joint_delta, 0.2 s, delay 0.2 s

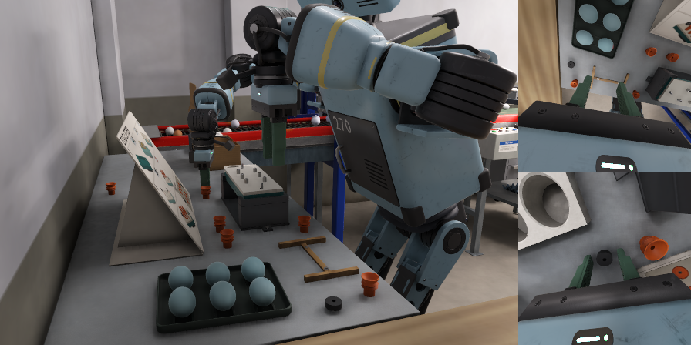R joints 122 48 -123 108 -90 64 73, 464 -268 17, 0 0 -100, 27 96 0, 44. L joints 115 61 -74 114 101 -108 55, 423 307 239, -1 0 -100, -1 -100 0, 46. Torso joints 452. Base. Camera 643 988 404, -26 -93 -27, -96 28 -2

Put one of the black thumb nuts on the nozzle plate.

R496499499498496496501500 B500500500
